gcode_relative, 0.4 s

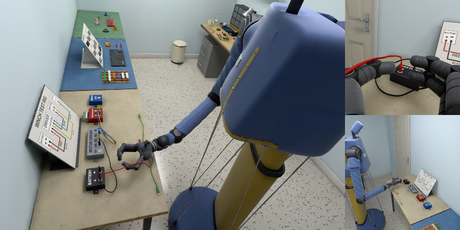R 613 154 119, 74 68 2, 67 -74 8, 24, tips 0 -24 159, 15 22 160, -15 23 160. Base. Camera 407 807 1017, -1 -77 -64, -99 -9 13

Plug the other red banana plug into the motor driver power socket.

G91 G1 X-14.3 Y-50.7 Z0.1 A-7.2 B6.0 C21.3 S24.2
